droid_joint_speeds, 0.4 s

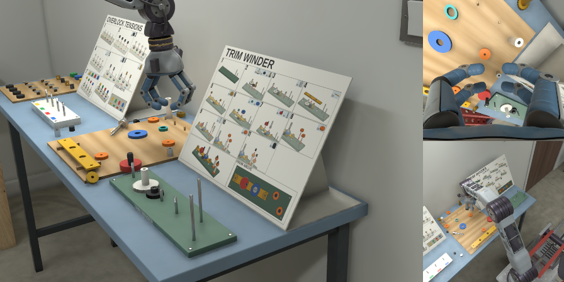R joints 100 32 85 -3 60 46, 191 -613 932, -6 -4 -100, -81 -59 7, 26, tips 18 -21 131, 18 21 131, -18 21 130, -18 -21 131. Torso joints 300. Base. Camera -1006 -37 1335, 81 -47 -35, -51 -86 -4

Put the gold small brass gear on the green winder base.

[-0.05, 0.30, -0.38, 0.14, -0.30, 0.33, 0.79, 0.000, 0.000, 0.000, 0.000, 0.000, 0.000, 0.000, 0.000, 0.000, 0.000, 0.000, 0.000, 0.000, 0.000, 0.000, 0.000]
